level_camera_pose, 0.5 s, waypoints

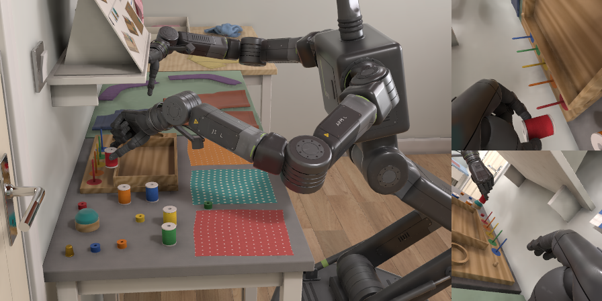R -256 569 1926, -22 82 -53, -32 -57 -76, 96, tips 15 -12 123, 21 106 124, 4 106 125, -13 107 122, -28 104 102. L -266 586 1429, -76 60 -24, 30 0 -95, 14, tips 15 -28 124, 16 -67 125, 6 -45 63, -10 -43 56, -22 -42 51. Base. Camera 1478, 0 38 93, 100 0 0
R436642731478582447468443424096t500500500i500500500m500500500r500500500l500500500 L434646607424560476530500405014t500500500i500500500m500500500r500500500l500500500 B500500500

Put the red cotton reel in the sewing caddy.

R436642732 L425646616423560479527500404000t501490498i501509498l501501501
